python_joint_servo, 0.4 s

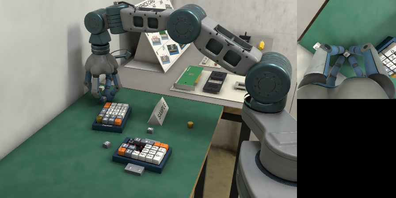R joints 81 -58 56 46 0 78 -96, 568 -371 19, 0 0 -100, 29 96 0, 26, tips 0 -23 157, 23 0 157, 0 22 157, -22 0 157. Torso joints 527. Base. Camera 405 638 530, 0 -89 -46, -100 -1 1
arm.servo_j([1.419, -1.014, 0.979, 0.801, -0.003, 1.363, -1.681])
arm.gripper.move(0.026)
arm.move_thumb(0.000, -0.023, 0.157)
arm.move_index(0.023, 0.000, 0.157)
arm.move_middle(0.000, 0.022, 0.157)
arm.move_ring(-0.022, 0.000, 0.157)
torso.move(0.527)
base.move(0.000, 0.000, 0.000)

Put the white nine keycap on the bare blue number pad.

arm.servo_j([1.423, -1.019, 0.979, 0.806, -0.003, 1.357, -1.681])
arm.gripper.move(0.012)
arm.move_thumb(0.000, -0.016, 0.156)
arm.move_index(0.015, 0.000, 0.156)
arm.move_middle(0.000, 0.015, 0.156)
arm.move_ring(-0.016, 0.000, 0.156)
